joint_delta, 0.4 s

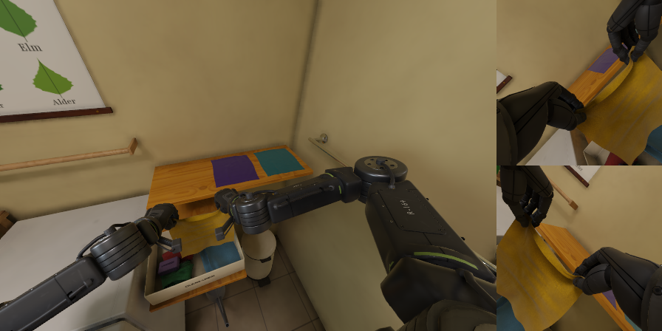R joints 86 45 -99 132 21 -71 86, 494 -71 327, 33 9 -94, 91 24 35, 0, tips 12 41 102, 18 47 105, 3 46 105, -10 39 101, -23 44 92. L joints 53 42 -63 132 19 -80 62, 494 73 327, 32 -9 -94, -91 24 -33, 0, tips 13 -39 102, 18 -48 106, 4 -45 105, -11 -40 102, -23 -42 92. Torso joints 804. Base. Head -20 35. Camera 136 -30 751, 76 -28 -58, -34 -94 0

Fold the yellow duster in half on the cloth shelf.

Rt503514492i499489496m501496498r500501500l500500500 Lt500497499i499506497m500501499r500500500 B500500500
